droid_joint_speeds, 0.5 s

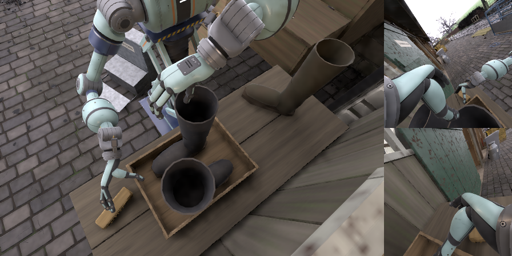R joints -11 40 17 112 7 -48 114, 542 -530 143, 87 22 -44, 22 -98 -5, 96, tips 15 -22 118, 21 112 121, 4 117 119, -12 117 116. L joints 108 -7 -81 62 124 -54 -31, 482 -275 434, 3 -29 -96, 12 95 -28, 67, tips 15 -4 124, 21 -86 125, 4 -86 125, -12 -87 122. Torso joints 341. Camera 700 -367 809, -33 23 -92, 57 82 0

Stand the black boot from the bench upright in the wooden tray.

[0.01, 0.00, 0.00, 0.00, 0.00, -0.01, 0.00, 0.00, 0.000, 0.000, 0.000, 0.000, 0.000, 0.000, 0.000, 0.000, 0.000, 0.000, 0.000, 0.000, 0.44, 0.13, -0.29, 0.67, -0.18, 0.50, 0.95, 0.27, -0.002, -0.004, 0.001, 0.000, 0.000, 0.000, 0.000, 0.000, 0.000, 0.000, 0.000, 0.000, -0.003]
